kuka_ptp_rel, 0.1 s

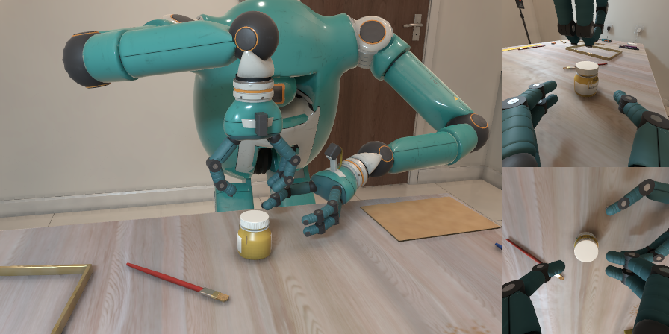R joints 103 58 -60 96 -91 99 145, 539 -151 114, 0 0 -100, -11 99 0, 55, tips 0 -37 135, 12 36 135, -12 36 135. L joints 64 46 -57 113 -163 17 -53, 507 -80 51, 45 -87 -22, -89 -46 0, 84, tips 0 51 146, 12 -50 147, -12 -50 147. Torso joints 363. Camera 1206 -286 394, -92 18 -34, 19 98 0

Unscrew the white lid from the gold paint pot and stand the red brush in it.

R: PTP_REL {A1 -0.97, A2 -0.16, A3 -0.36, A4 0.09, A5 -0.81, A6 -0.92, A7 -0.12}
R: GRIP(54.5)
R: SET_index({index_x 0.0, index_y -1.3, index_z -1.1})
R: SET_middle({middle_x 0.0, middle_y -1.3, middle_z -1.1})
L: PTP_REL {A1 0.91, A2 -1.79, A3 -0.51, A4 -2.10, A5 0.00, A6 -0.11, A7 -0.32}
L: GRIP(79.4)
L: SET_thumb({thumb_x 0.0, thumb_y -6.4, thumb_z -0.2})
L: SET_index({index_x 0.0, index_y 3.4, index_z 0.0})
L: SET_middle({middle_x 0.0, middle_y 3.4, middle_z 0.0})
